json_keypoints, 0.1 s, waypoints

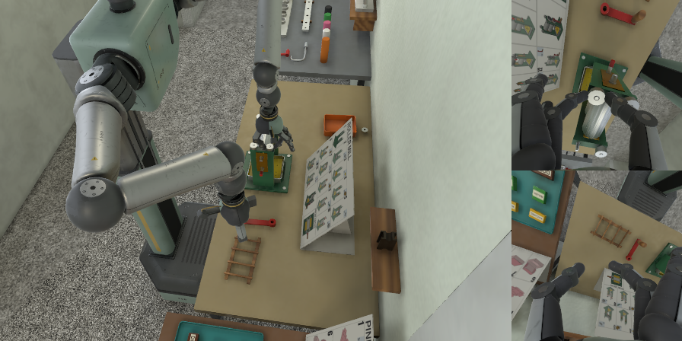R 392 -370 326, 0 0 -100, -46 89 0, 36, tips 0 -28 145, 23 102 129, 0 26 147, -23 102 129. L 427 19 252, 0 0 -100, -97 -23 0, 22, tips 0 21 145, 23 -78 145, 0 -19 147, -23 -78 145. Base. Camera 570 -893 1277, -13 61 -78, 99 16 -5
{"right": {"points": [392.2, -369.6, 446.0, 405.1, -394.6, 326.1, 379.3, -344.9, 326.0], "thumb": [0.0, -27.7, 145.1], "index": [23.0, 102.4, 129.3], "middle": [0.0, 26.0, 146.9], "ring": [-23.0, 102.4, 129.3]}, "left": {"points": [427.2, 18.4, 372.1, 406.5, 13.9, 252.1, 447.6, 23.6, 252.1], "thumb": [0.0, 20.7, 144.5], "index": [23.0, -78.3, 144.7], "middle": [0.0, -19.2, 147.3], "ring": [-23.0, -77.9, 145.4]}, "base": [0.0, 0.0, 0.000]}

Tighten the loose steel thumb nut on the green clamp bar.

{"right": {"points": [391.4, -369.4, 447.2, 405.1, -394.2, 327.3, 379.0, -344.6, 327.1], "thumb": [0.0, -27.8, 144.5], "index": [23.0, 101.4, 129.9], "middle": [0.0, 26.0, 146.3], "ring": [-23.0, 102.3, 129.6]}, "left": {"points": [427.0, 20.3, 372.1, 407.1, 11.8, 252.1, 446.4, 29.6, 252.1], "thumb": [0.0, 20.8, 144.3], "index": [23.0, -78.0, 144.9], "middle": [0.0, -19.5, 146.9], "ring": [-23.0, -77.8, 145.4]}, "base": [0.0, -0.2, 0.000]}
